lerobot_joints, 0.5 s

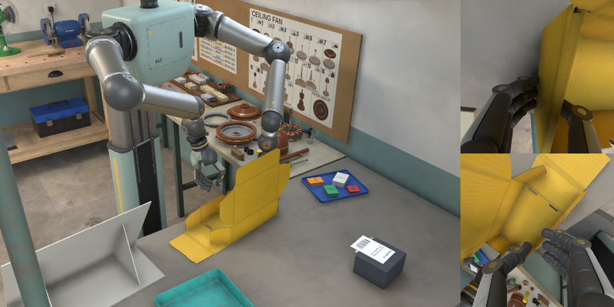R joints 87 36 -119 123 -53 -30 -43, 421 -111 965, 22 15 -96, -82 -51 -27, 17, tips 0 -18 144, 23 16 146, 0 16 146, -23 16 147. L joints 77 17 -126 80 -43 -2 -123, 493 83 827, -2 -14 -99, -13 -98 14, 4, tips 0 17 143, 23 -5 145, 0 -5 145, -23 -5 145. Torso joints 902. Base. Camera 1298 -1147 1834, -53 69 -48, 79 61 0
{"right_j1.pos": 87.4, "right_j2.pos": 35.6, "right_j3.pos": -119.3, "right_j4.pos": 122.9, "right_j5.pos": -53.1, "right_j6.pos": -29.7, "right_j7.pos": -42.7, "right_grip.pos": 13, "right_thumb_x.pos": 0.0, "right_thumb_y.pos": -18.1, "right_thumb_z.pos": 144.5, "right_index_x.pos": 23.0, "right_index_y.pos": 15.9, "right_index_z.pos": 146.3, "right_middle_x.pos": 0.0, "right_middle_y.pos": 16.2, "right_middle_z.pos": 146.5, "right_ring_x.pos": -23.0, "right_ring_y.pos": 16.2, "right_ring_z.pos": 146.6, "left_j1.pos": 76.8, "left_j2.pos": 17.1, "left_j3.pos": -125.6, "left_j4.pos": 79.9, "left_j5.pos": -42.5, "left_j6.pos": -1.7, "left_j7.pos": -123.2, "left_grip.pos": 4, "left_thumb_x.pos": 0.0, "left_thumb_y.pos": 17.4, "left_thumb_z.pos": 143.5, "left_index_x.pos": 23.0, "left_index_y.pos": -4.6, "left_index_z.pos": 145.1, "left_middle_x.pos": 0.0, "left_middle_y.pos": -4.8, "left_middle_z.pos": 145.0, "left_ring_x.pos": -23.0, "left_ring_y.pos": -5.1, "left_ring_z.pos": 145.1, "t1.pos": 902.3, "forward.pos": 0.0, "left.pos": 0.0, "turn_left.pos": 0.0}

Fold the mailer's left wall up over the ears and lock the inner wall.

{"right_j1.pos": 82.7, "right_j2.pos": 22.5, "right_j3.pos": -116.8, "right_j4.pos": 112.9, "right_j5.pos": -39.6, "right_j6.pos": -30.9, "right_j7.pos": -61.9, "right_grip.pos": 13, "right_thumb_x.pos": 0.0, "right_thumb_y.pos": -18.1, "right_thumb_z.pos": 144.6, "right_index_x.pos": 23.0, "right_index_y.pos": 15.8, "right_index_z.pos": 146.0, "right_middle_x.pos": 0.0, "right_middle_y.pos": 16.3, "right_middle_z.pos": 146.4, "right_ring_x.pos": -23.0, "right_ring_y.pos": 16.7, "right_ring_z.pos": 146.6, "left_j1.pos": 77.4, "left_j2.pos": 23.2, "left_j3.pos": -126.3, "left_j4.pos": 74.7, "left_j5.pos": -41.9, "left_j6.pos": 5.0, "left_j7.pos": -139.0, "left_grip.pos": 0, "left_thumb_x.pos": 0.0, "left_thumb_y.pos": 0.1, "left_thumb_z.pos": 136.0, "left_index_x.pos": 23.0, "left_index_y.pos": 3.2, "left_index_z.pos": 140.9, "left_middle_x.pos": 0.0, "left_middle_y.pos": 3.6, "left_middle_z.pos": 140.9, "left_ring_x.pos": -23.0, "left_ring_y.pos": 2.9, "left_ring_z.pos": 141.8, "t1.pos": 902.8, "forward.pos": 0.0, "left.pos": 0.1, "turn_left.pos": 0.0}
